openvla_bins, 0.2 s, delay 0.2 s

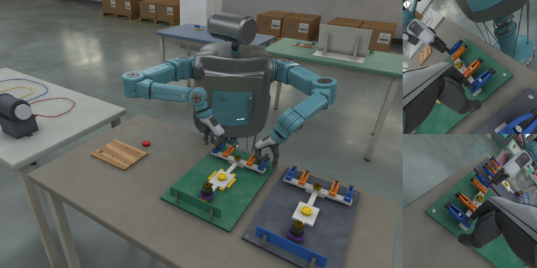R 44 46 1272, -18 79 58, 81 45 -36, 18, tips 15 23 124, 15 69 125, 6 43 75. L 254 116 1155, 15 91 39, 81 11 -57, 18, tips 15 -23 124, 15 -69 126, 6 -43 74. Base. Camera 748, 2 -86 -51

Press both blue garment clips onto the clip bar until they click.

125 114 112 121 135 125 59 128 128 128 128 124 128 128 128 128 136 108 116 116 125 132 61 128 128 128 128 132 128 128 128 128 128 128 128
